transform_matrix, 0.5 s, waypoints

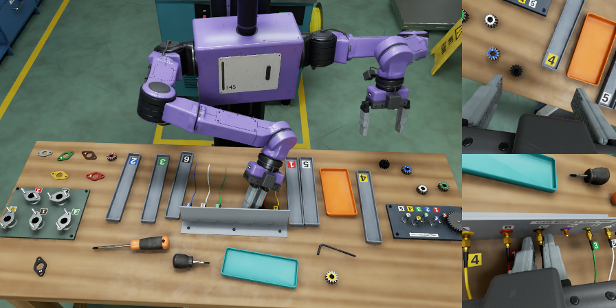R 560 -58 38, 58 -44 -68, -13 -88 46, 15. L 419 332 154, 37 0 -93, 0 -100 0, 94. Base. Camera 1093 -172 950, -62 7 -78, 12 99 0
right matrix: 0.805 -0.134 0.578 0.560 0.173 -0.879 -0.445 -0.058 0.567 0.458 -0.684 0.038; gripper: 0.015
left matrix: 0.927 0.000 0.374 0.419 0.001 -1.000 -0.001 0.332 0.374 0.001 -0.927 0.154; gripper: 0.094
base: 0.000 0.000 0.000

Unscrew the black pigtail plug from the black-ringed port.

right matrix: 0.685 -0.106 0.721 0.560 -0.580 -0.678 0.451 -0.060 0.441 -0.727 -0.526 0.040
left matrix: 0.928 0.001 0.374 0.419 0.001 -1.000 0.001 0.331 0.374 0.000 -0.928 0.154
